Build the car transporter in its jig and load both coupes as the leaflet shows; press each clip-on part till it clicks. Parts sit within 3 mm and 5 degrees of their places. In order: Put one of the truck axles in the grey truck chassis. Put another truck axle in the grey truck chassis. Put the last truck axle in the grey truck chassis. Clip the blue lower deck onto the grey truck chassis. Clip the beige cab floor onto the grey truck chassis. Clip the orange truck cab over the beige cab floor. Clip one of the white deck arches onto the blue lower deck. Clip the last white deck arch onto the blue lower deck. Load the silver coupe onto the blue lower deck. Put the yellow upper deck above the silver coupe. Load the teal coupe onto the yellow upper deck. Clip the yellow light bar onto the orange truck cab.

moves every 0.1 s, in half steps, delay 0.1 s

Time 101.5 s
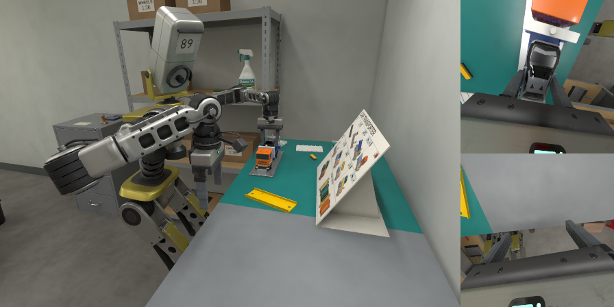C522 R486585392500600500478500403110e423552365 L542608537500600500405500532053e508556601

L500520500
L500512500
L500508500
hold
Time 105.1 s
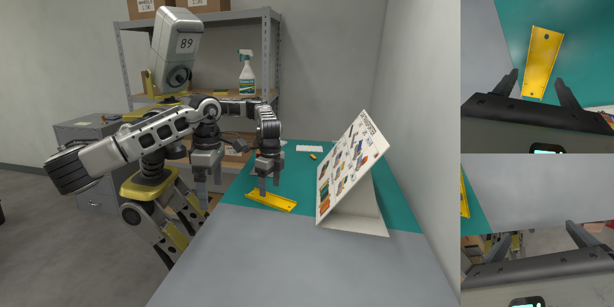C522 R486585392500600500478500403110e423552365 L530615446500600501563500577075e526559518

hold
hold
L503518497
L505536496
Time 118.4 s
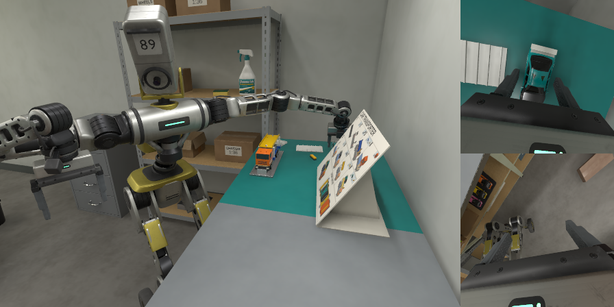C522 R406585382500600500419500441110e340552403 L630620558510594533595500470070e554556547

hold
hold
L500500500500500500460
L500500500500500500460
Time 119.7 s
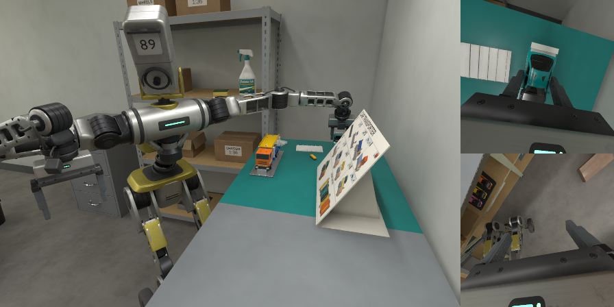C522 R406585382500600500419500441110e340552403 L630602558511594532595500470053e553551548

L493378488501504502500
L484382474501506502500
L470402450500510500500
L456426430500514500500
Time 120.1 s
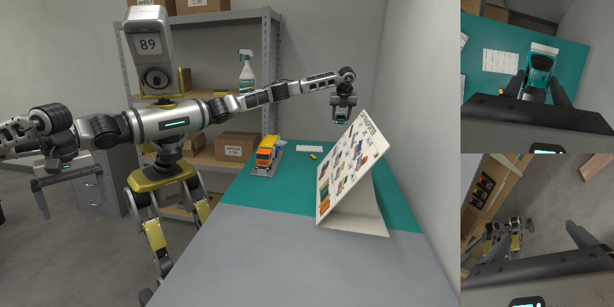C522 R406585382500600500419500441110e340552403 L628576554511594531594500467053e552544547

L452456425501514502500
L452482425500512503500
L454496424498510501500e494502515
L449500418498512501500e490488513
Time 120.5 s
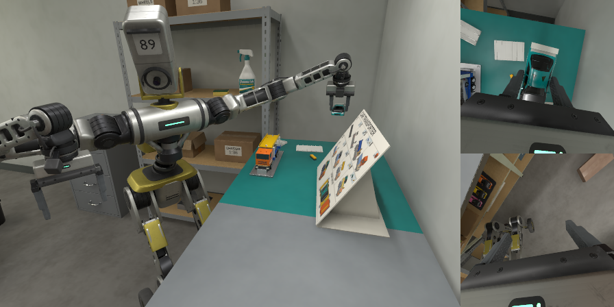C522 R406585382500600500419500441110e340552403 L618568538515594530590500457053e550545551

L440500407498514501500e492476506
L433502399498514501500e496476498
L430506395500516503500e500478490
L424512397500516503500
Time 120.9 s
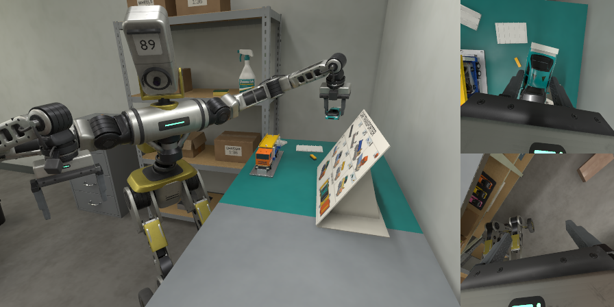C522 R406585382500600500419500441110e340552403 L605568518518594529585499448053e549541551

L418516399498516501500
L413520406498516501500e508492475
L410526411500516503500
L405534418500516503500
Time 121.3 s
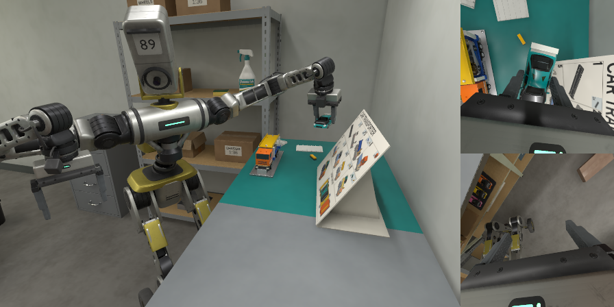C522 R406585382500600500419500441110e340552403 L587571496522594526578499438053e551538546

L400538424500516503500
L397544434500516503500
L398548441500516503500e504474461
L404548452500516503500e503474459
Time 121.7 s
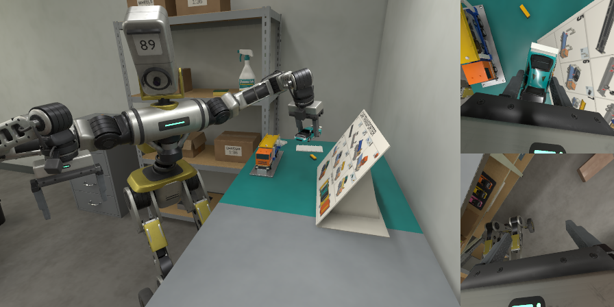C522 R406585382500600500419500441110e340552403 L566579481525594524570500429053e552533538

L416544463500512503500e503480459
L433536475500508503500e502486465
L453526484501506502500e501490473
L472516492e500494484
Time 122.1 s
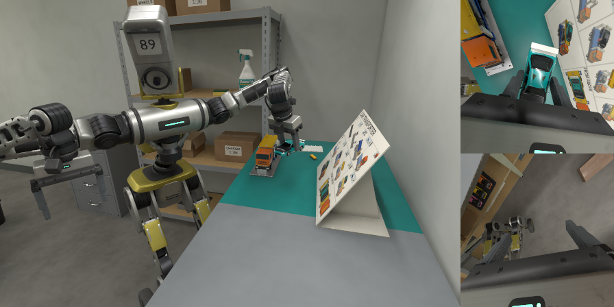C522 R406585382500600500419500441110e340552403 L550587473527594522564500423053e552529530

hold
L497502500
hold
hold
B500500505
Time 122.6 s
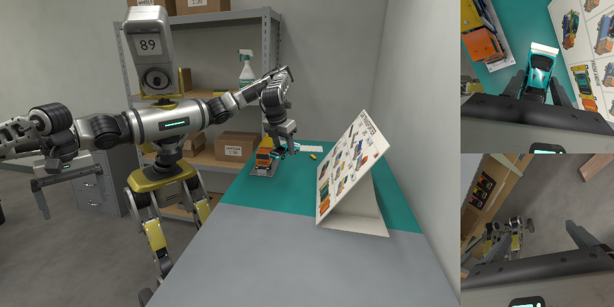C522 R406585382500600500419500441110e340552403 L548588473527594522563500423053e552529530

B500500516
B500500530
R503500500 L501500502 B500500543
B500500554
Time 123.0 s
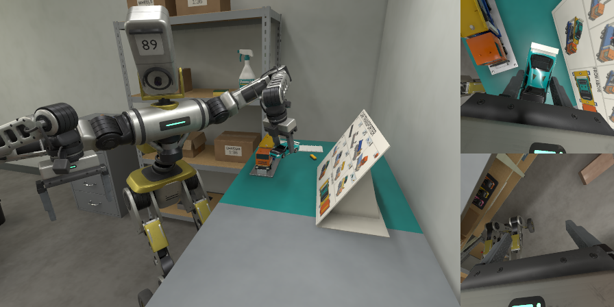C522 R413585381500600500424500436110e348552395 L549588480525594524568500427053e549529540

B500500562
B500500568
B500500572
B500500572
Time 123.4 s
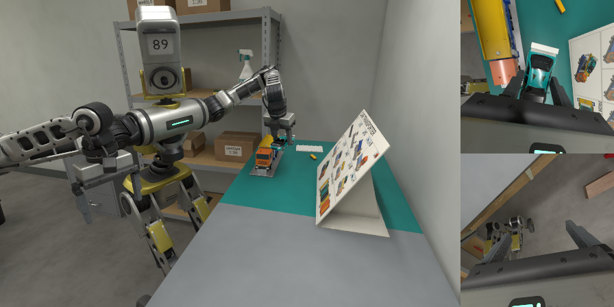C522 R436585379500600500438500422110e371552380 L550589504520594528581500442053e537529563

B500500569
R500500500 B500500563
B500500555
B500500545
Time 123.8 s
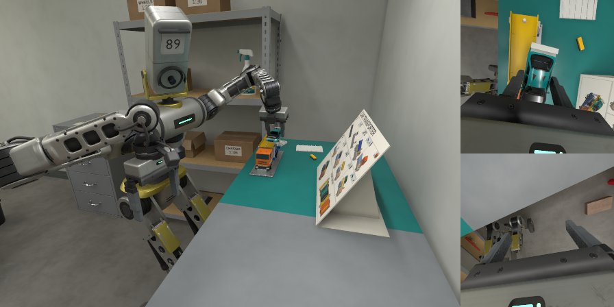C522 R460585383500600500455500411110e395552370 L545589528514594532592500460053e522529582

B500500532
R499500498 B500500518
hold
R497500500 L500500497
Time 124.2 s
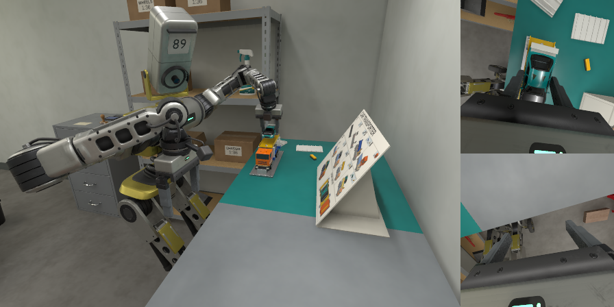C522 R470585385500600500463500407110e403552368 L542589537511594533595500468053e516529588

hold
R500500500
hold
hold
L500514503
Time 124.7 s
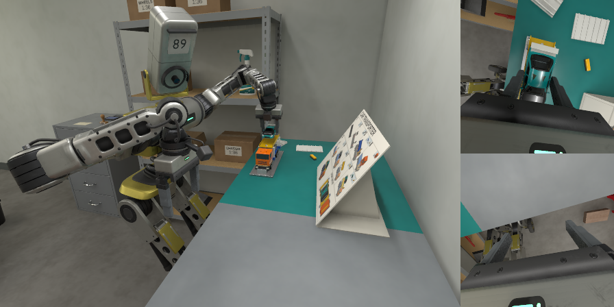C522 R469585385500600500463500407110e403552368 L543589536511594533595500467053e517529587

L498528507
L499528506
L498520501
L499514498
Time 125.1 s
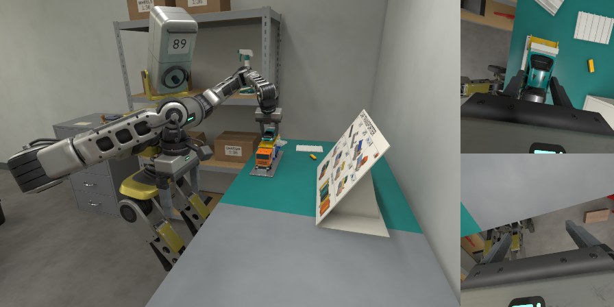C522 R469585385500600500463500407110e403552368 L542594537511594533595500468053e517531588

L500510500
L500506500
L500502500
hold
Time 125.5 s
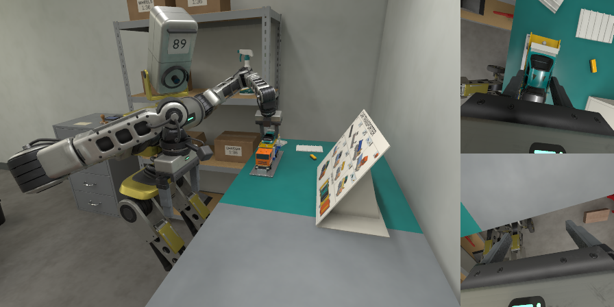C522 R469585385500600500463500407110e403552368 L542596537511594533595500468053e518532588

hold
hold
L500502500502500499511
hold
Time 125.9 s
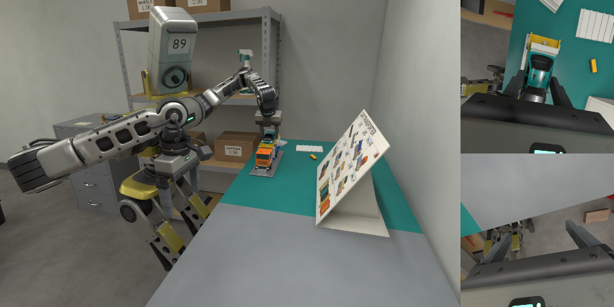C522 R469585385500600500463500407110e403552368 L542596537511594533595500468056e518532588

L500500500
L500484500
L500462500
L508444501496490498500
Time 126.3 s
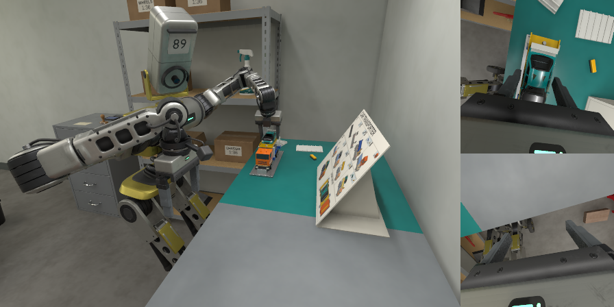C522 R469585385500600500463500407110e403552368 L542593537511594533595500468064e517531588

L520436499492474494500e487480503
L541454500487454487500e493482495
L564484499483436485500
L578506501482428484500
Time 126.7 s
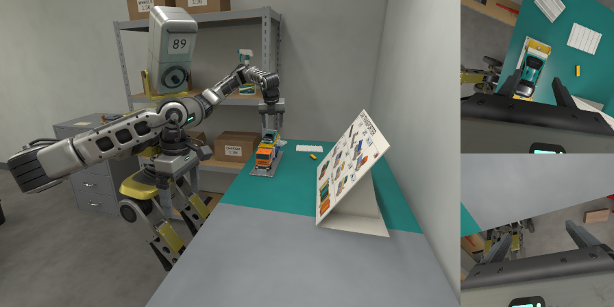C522 R469585385500600500463500407110e403552368 L549582537510595529599492494064e516528588

L580518500482426484497
L580520500481424487500
L580522500481424487500e523518481
L578524498483424488500
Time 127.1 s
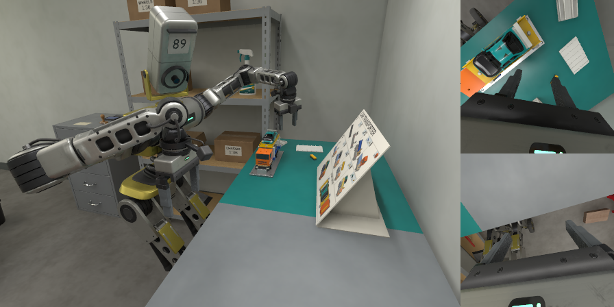C522 R469585385500600500463500407110e403552368 L567586537505598519585485551061e521531584

L577526499482422491500
L574534499484422493500
L570544497485422494500e530532470
L560554498486422499500
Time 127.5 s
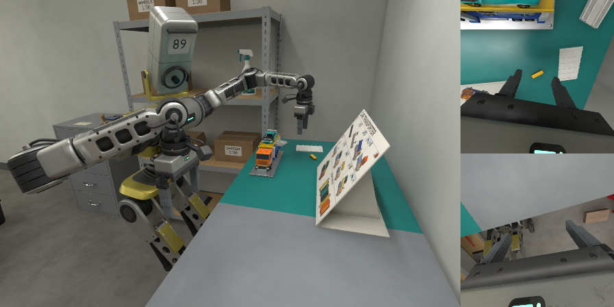C522 R469585385500600500463500407110e403552368 L583592537503600509540490591061e527536577

L548566499487424500500
L534572498489440499500
L522574498493462498500
L512564498497482500500
